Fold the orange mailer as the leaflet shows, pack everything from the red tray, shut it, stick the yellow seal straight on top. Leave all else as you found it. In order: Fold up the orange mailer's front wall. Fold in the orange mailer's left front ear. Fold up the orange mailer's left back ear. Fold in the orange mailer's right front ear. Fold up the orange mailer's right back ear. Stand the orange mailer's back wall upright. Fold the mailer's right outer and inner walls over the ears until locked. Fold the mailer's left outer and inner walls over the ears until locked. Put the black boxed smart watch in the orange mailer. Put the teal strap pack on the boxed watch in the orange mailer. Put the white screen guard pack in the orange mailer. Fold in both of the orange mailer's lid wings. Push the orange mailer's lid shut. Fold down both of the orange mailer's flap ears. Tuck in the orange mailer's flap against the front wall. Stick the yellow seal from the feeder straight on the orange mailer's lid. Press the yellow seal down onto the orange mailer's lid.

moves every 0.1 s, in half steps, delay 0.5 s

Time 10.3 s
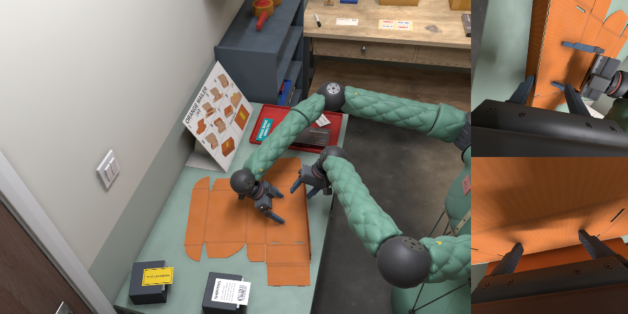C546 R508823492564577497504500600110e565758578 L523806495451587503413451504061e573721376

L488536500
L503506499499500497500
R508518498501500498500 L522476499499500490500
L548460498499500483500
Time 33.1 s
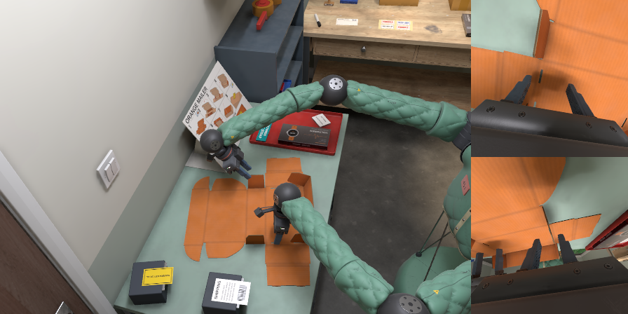C546 R479803523557582497505501600034e566746572 L502818459479598501504500600070e575744350

L495510501
L483510501
L473510502
L467510504
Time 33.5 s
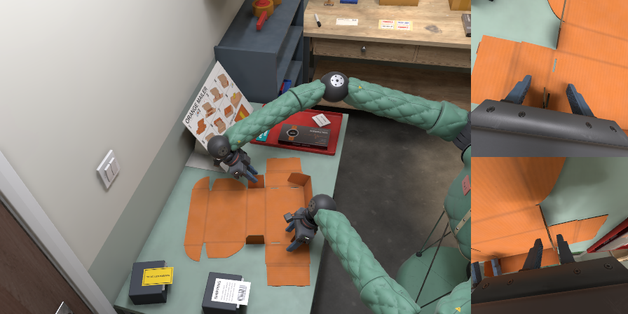C546 R485811523557582498504499600018e568747578 L511818454449586502504500600070e583743338

L472512504
L485518502
R506506501499500502500 L497520501
R509506501499500509500
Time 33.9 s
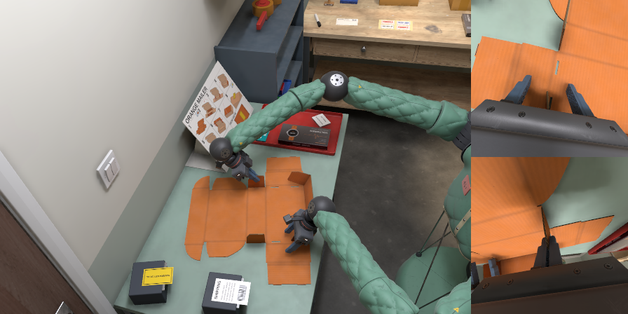C546 R486813522557582498504499600002e568747579 L509821454450586502504500600070e582745339

R512506500499500521500
R516506500501500533500 L502516501
R521506501501500540500
R524506498502500548500e540462561
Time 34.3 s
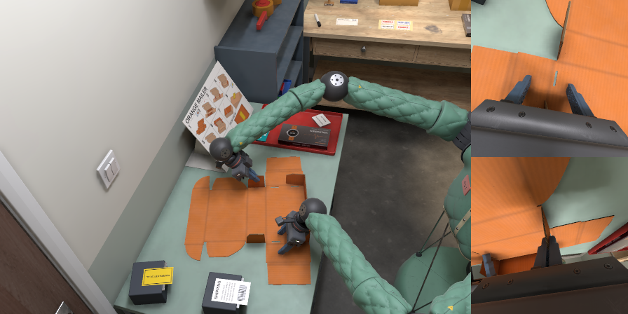C546 R486813522557582498504499600002e568747579 L503823455450587503504500600070e580747341

R527506498501500549500e543464561
R527506498501500549500e544468559
R527508498501500549500e543474556
R525510496500498547500e538478546
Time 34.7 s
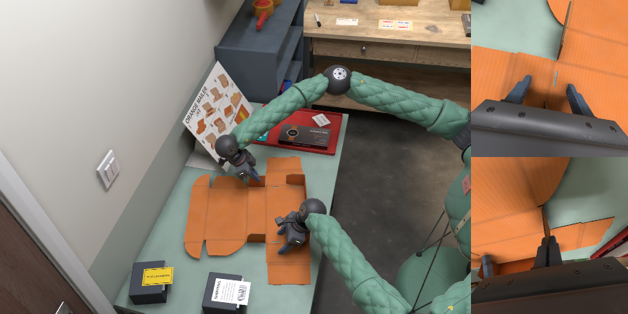C546 R488813522546589498504500600003e572742586 L503823455450587503505500600070e580747341

R525512496500498547500 L502516501499498502500
R525516496500498547500
R528518496500498539500
R532524493498498522500
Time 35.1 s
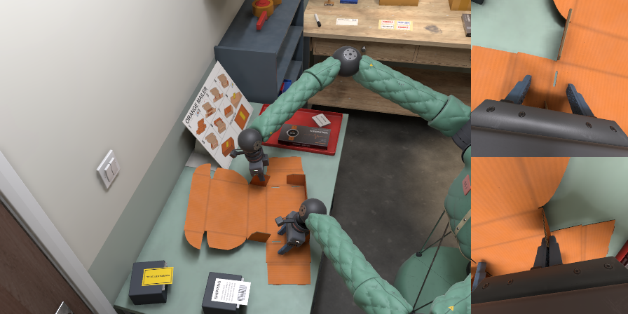C546 R492812522507600501505499600003e585730603 L503823455450587503505500600070e580747340

R535530493499498506500
R535536493e495512504
R533540492497496498500
R528540491498496499500
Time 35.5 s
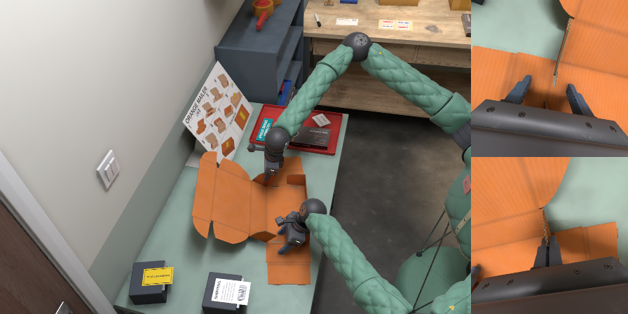C546 R496812522475597503505499600003e593724610 L503823455450587503505500600070e580747341

R521538492498496499500
R514528492
R506520494
hold
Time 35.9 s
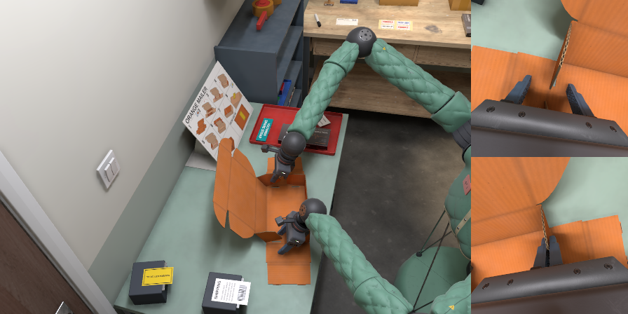C546 R502816522463593503506499600003e597723614 L503823455450587503505500600070e580747341

hold
R500514496 L501510503501498503460
R500516496e485532502 L501504505501498503460
Re485534502 L501504505499500502460
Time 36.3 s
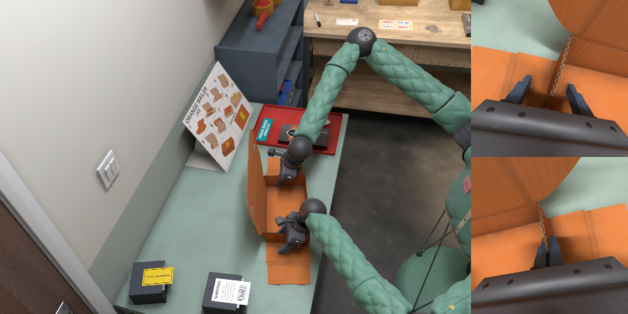C546 R506820521461592503506499600003e597724614 L503823455450587503505500600070e580747341

L501504505499500502460
L502504501501498503468
hold
hold
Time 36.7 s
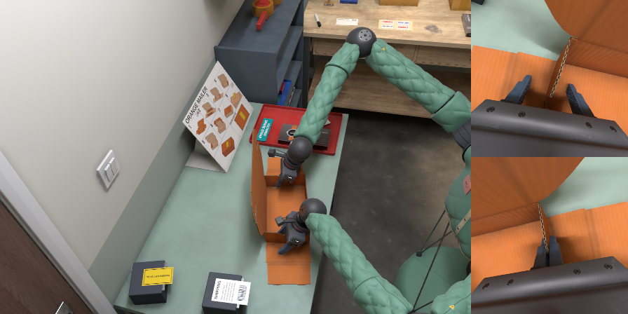C546 R506821521462592503506499600003e596725615 L503823455450587502505500600062e580747341

L503504499500500500500
hold
hold
hold
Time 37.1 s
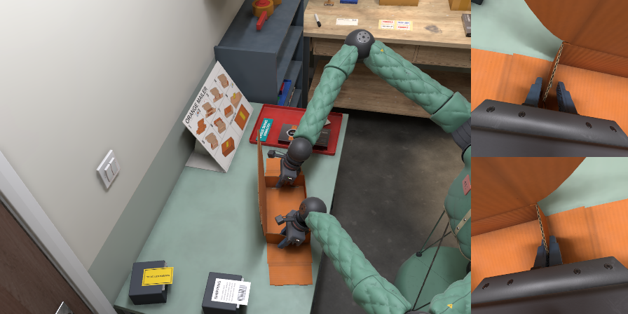C546 R506822521462592502505500600002e596727616 L503823456450586502505500600029e579747341

R501508498501500498511
hold
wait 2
R503494499 L503504499
R508486502 L503506499
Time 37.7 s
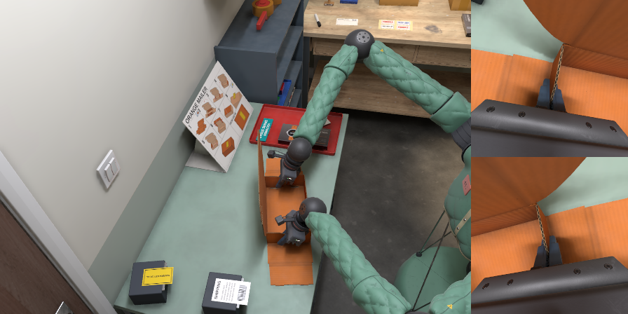C546 R506822520462593502505500600002e596727615 L503823456450586502504500600002e579747341

R511472502499500497500
R509442501499500483500 L503508499
R508414502498500468500
R511410521495500462500
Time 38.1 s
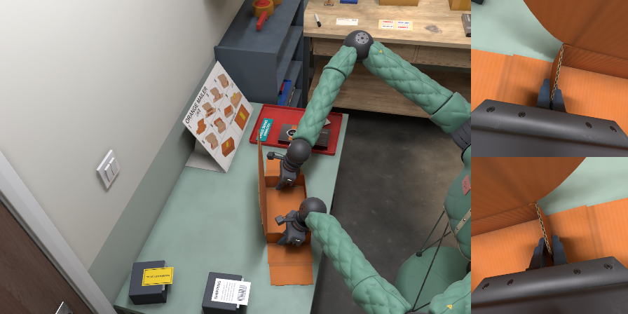C546 R506823520463593503505499600013e596727615 L503823456450586502504500600002e580747341

R517428545490500462500e510508518
R523460574485500466500e523526544
R527492591484498476496e533542562
R522518599483498485500e539558572
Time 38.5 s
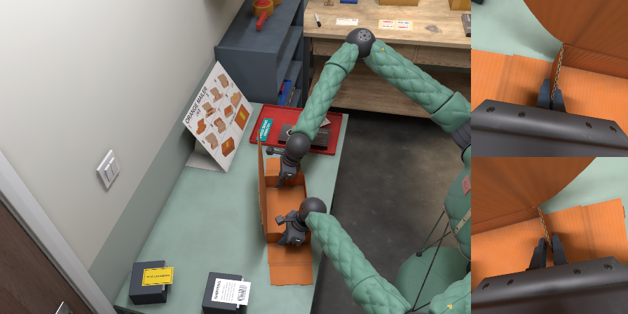C546 R507812521474596502505500600013e598724616 L503823456450586502504500600002e580747341

R518534595482500494495e541562568
R514542594482500499500e543560565
R512542589486500501495
R511540588486500501500
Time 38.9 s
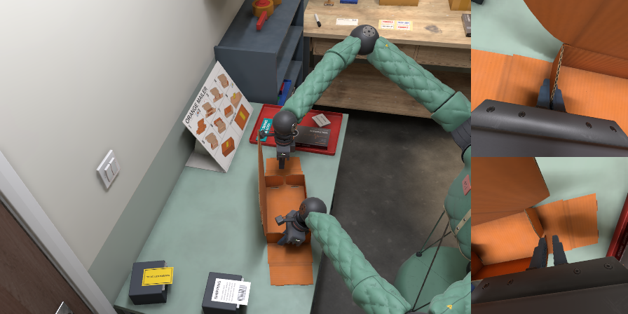C546 R511803532495600494505506600013e602725621 L503823456450586502504500600002e579747341

R511536576486500501500
R506524552
R504510521497500501500
R503500502
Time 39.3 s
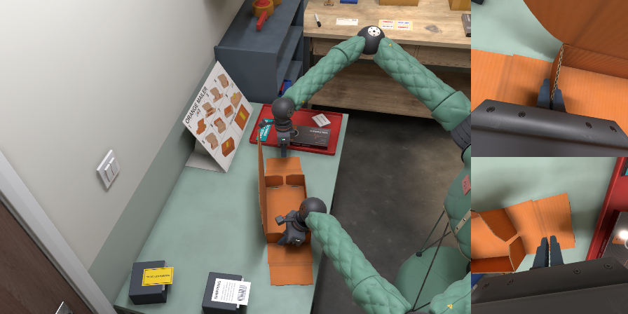C546 R514810552499598481505519598000e613736637 L503823456450586502504500600002e580747341

R503498499
hold
hold
R493506496490498501500e487510495 L503506499507502500500
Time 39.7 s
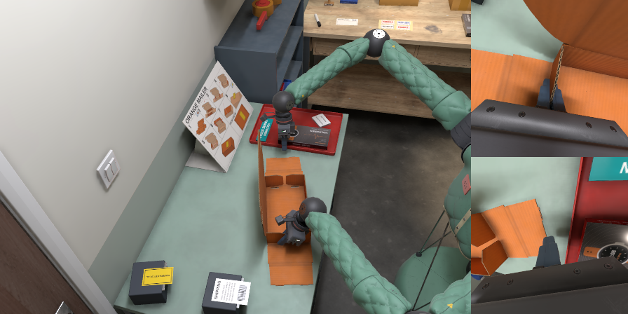C546 R516817566499596473504527596000e623747648 L503823456450586502504500600002e580747341

R486514492481494500500 L503506499513502501500
R488516488478496501500 L501506498516500500500
R497510486479498499500 L502506497516500500500
R502508478484500500500
R502506473488500500514
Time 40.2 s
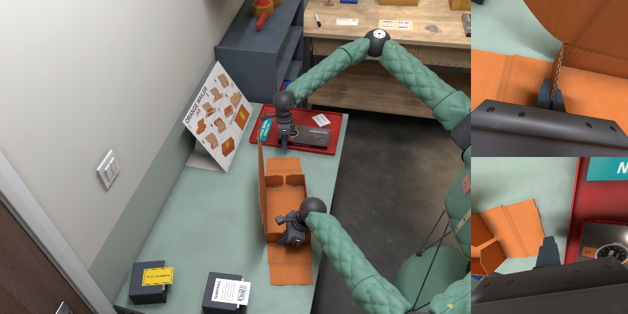C546 R516817566498596473505527596000e623747648 L503823456450586502504500600002e580747341

R501500479492500502500 L503508499495500501500
R501494494495500501536 L503508499488500500500
R503488499 L502508501486500501500
R502486489497500501522 L502508501490502501500
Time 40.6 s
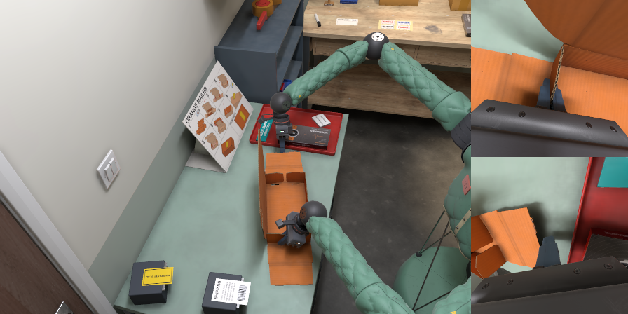C546 R514820564499591460502540591000e623752649 L503823456450586510504491599002e582750337

R492480474486500501500 L502506501496502500500
R484480456472500500500e477518488
R485484440462500501500 L503506499500500500500e491504511
R489486428457500502500
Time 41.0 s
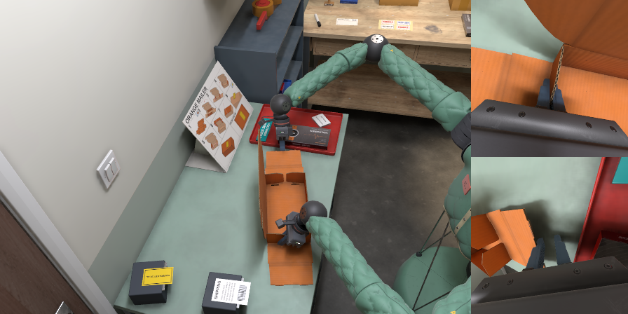C546 R514821562499589453502547588032e623755650 L503823455450586507504495600002e581749339

R494486420458500500500
R495482418462500501500
R497474419474500501500
R499468423483500501500e465508477
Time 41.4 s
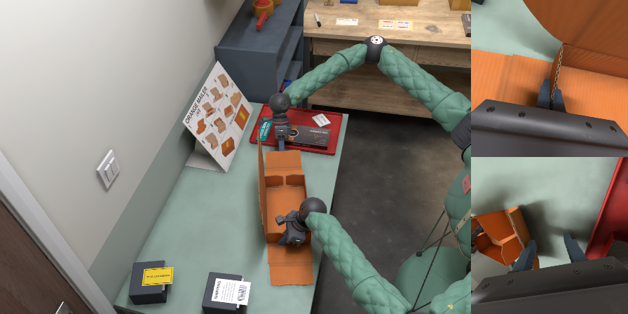C546 R512818557499583444502556583054e622756650 L503823455450586502504500600003e580748341

R500458430
R501454436497500501503
R500462433
R500478433502502501506
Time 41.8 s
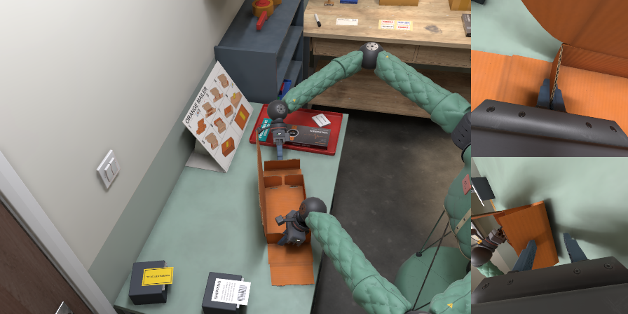C546 R510815542499564423501577564054e619765649 L503823455450586502503500600003e580747341

R499492451518508506500e470458468
R499500474535514512503e482424468
R498500485544516517500e485406463
R498504487544516517500e483406455
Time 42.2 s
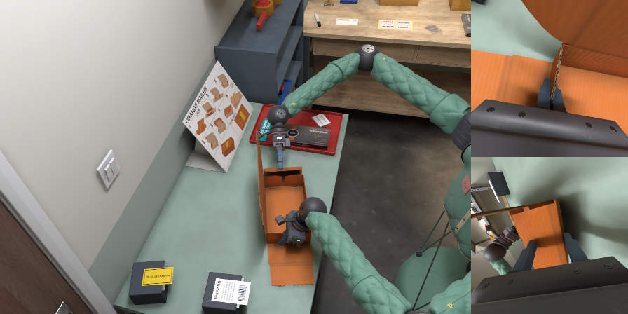C546 R509807528498558418501582558055e614763645 L503823455450586502503500600003e580747341

R496506491544514517500e481404447
R495508492548512517497
R496512495547512519500e474412431
R494514499546510520489e470448440
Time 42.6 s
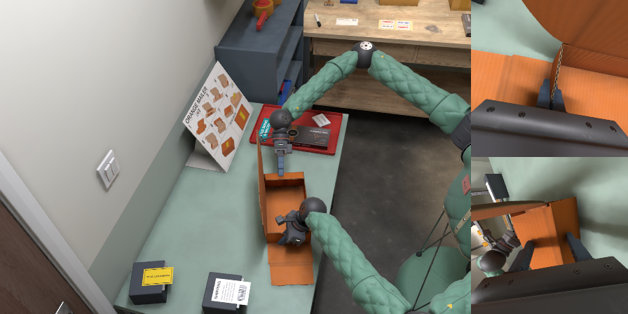C546 R509806518492567427501574568064e609753640 L503823456450586502504500600002e580747341

R493516503546508520500e464480451
R491518507545506522484e461488451
R488524512545506527500e460500458
R489526510538504525500e462506461
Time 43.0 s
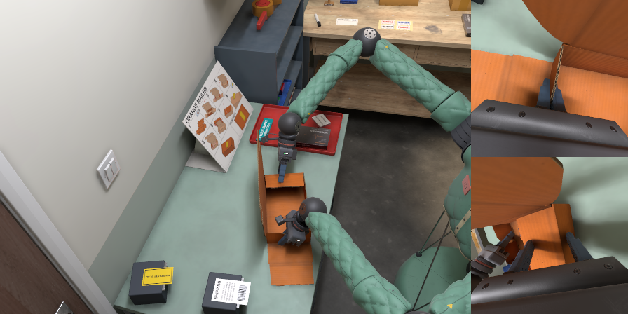C546 R508807516475587457501545589064e607728627 L503823456450586502504500600002e579747341

R493534508525502517500
R497528505509500508488
R500516507
R501504510500500500490
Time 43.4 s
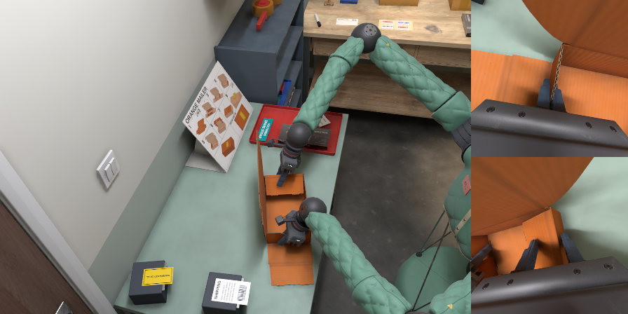C546 R506810517461591484502518598041e603723621 L503823455450586502504500600003e579747341

R501500514501500498490
R501496517501500498490
R501492514503502499490
R500490512503502499490
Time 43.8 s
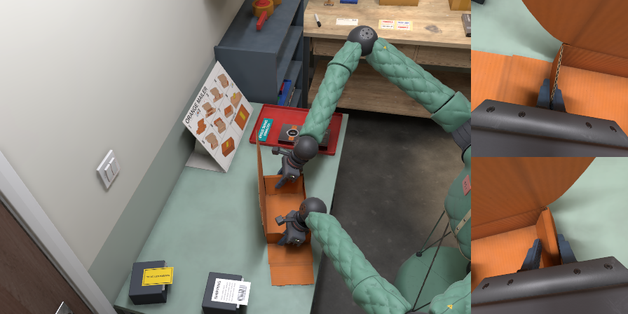C546 R505816519450586501502500600029e599723616 L503823455450586502504500600002e579747341

R500492507503502499490
R501494505504502500490
R501496505505502499490
R501498503505500499490
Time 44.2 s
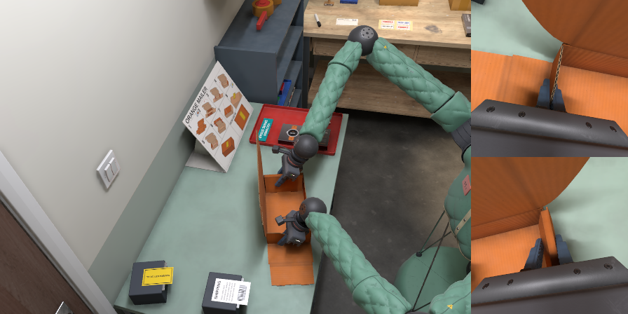C546 R505815520450586499501501600024e600724619 L503823456450586502504500600003e580747341

hold
R501498503503502499500
hold
hold
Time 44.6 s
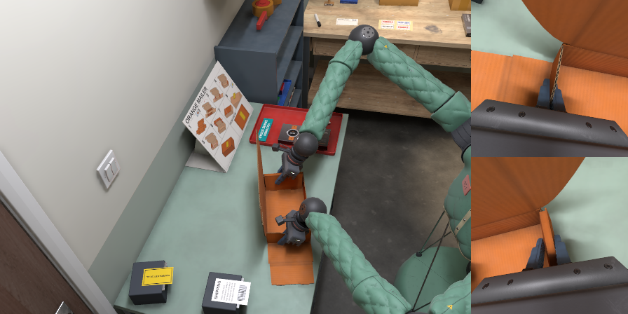C546 R505814521450586499502502600020e601724619 L503823456450586503504499600002e580747341

R502496501
R502494501
hold
hold
